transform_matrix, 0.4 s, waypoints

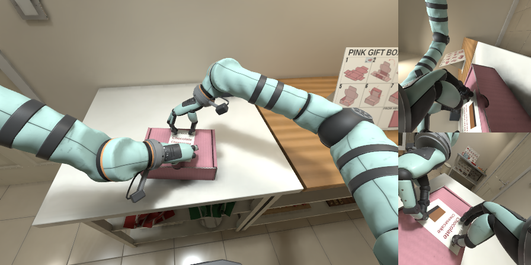R 512 -18 954, -17 9 -98, 19 98 5, 33, tips 12 17 104, 18 62 106, 3 62 105. L 427 -26 946, 51 -23 -83, 0 96 -27, 0, tips 10 -38 101, 19 -38 104, 3 -43 105. Base. Head -8 38. Camera 170 -12 1323, 66 -11 -74, -14 -99 2
right matrix: -0.967 0.194 -0.167 0.512 0.182 0.980 0.086 -0.018 0.180 0.053 -0.982 0.954; gripper: 0.033; thumb: 0.012 0.017 0.104; index: 0.018 0.062 0.106; middle: 0.003 0.062 0.105
left matrix: -0.860 -0.003 0.511 0.427 -0.142 0.962 -0.233 -0.026 -0.491 -0.273 -0.827 0.946; gripper: 0.000; thumb: 0.010 -0.038 0.101; index: 0.019 -0.038 0.104; middle: 0.003 -0.043 0.105
base: 0.000 0.000 0.000
head: -0.140 0.657

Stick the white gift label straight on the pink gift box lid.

right matrix: -0.971 0.174 -0.162 0.513 0.163 0.983 0.082 -0.017 0.173 0.053 -0.983 0.947; thumb: 0.012 0.016 0.104; index: 0.018 0.061 0.106; middle: 0.004 0.061 0.105
left matrix: -0.864 -0.005 0.504 0.426 -0.140 0.963 -0.229 -0.026 -0.485 -0.268 -0.833 0.940; thumb: 0.009 -0.038 0.101; index: 0.021 -0.043 0.105; middle: 0.003 -0.042 0.105
